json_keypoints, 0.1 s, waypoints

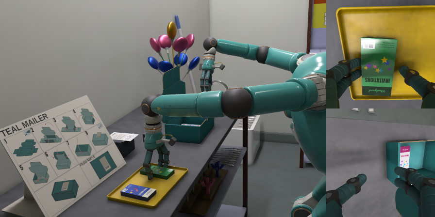R 565 -213 151, -1 41 -91, 0 91 41, 49, tips 0 -34 146, 12 32 147, -12 33 147. L 573 444 20, 0 0 -100, 15 99 0, 66, tips 0 42 146, 12 -41 146, -12 -41 146. Base. Camera 78 1544 593, 37 -89 -28, -93 -37 -6
{"right": {"points": [565.7, -262.3, 260.7, 564.5, -244.1, 137.2, 564.6, -181.1, 165.8], "thumb": [0.0, -33.8, 145.6], "index": [11.5, 32.4, 146.9], "middle": [-11.5, 32.7, 146.7]}, "left": {"points": [573.0, 443.8, 140.3, 578.9, 486.5, 20.3, 566.2, 401.0, 20.4], "thumb": [0.0, 42.2, 145.8], "index": [11.5, -41.2, 146.4], "middle": [-11.5, -41.4, 146.3]}, "base": [0.0, 0.0, 0.000]}

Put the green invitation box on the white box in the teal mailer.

{"right": {"points": [566.8, -262.2, 259.8, 565.5, -244.2, 136.2, 565.6, -180.8, 165.0], "thumb": [0.0, -34.3, 145.6], "index": [11.5, 32.6, 146.9], "middle": [-11.5, 32.8, 146.8]}, "left": {"points": [572.4, 442.7, 137.2, 577.6, 483.2, 17.5, 565.8, 403.6, 17.0], "thumb": [0.0, 37.2, 144.8], "index": [11.5, -36.2, 146.4], "middle": [-11.5, -36.4, 146.3]}, "base": [-0.2, -0.2, 0.000]}
